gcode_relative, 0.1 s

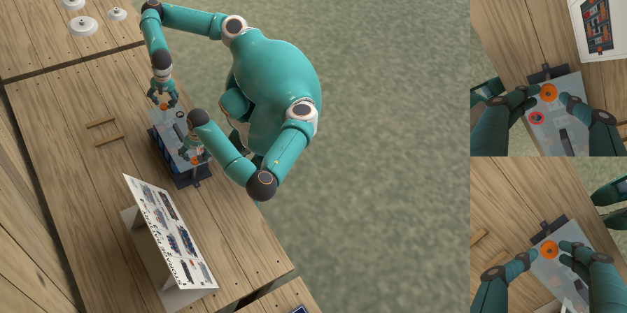R 364 -167 167, 0 0 -100, -83 56 0, 32, tips 0 -25 145, 12 23 146, -12 24 146. L 365 113 167, 1 0 -100, 93 -36 1, 31, tips 0 25 145, 12 -20 146, -12 -26 147. Base. Camera 764 819 1493, -34 -41 -84, -87 48 11

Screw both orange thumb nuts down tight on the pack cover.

T1 G91 G1 X-2.2 Y-6.0 Z14.4 A0.5 B-2.3 C0.0 S54.0
T2 G91 G1 X-1.7 Y6.0 Z14.5 A-0.5 B-2.3 C-0.4 S55.3
T2 M100 (index) 0.0 2.3 0.9
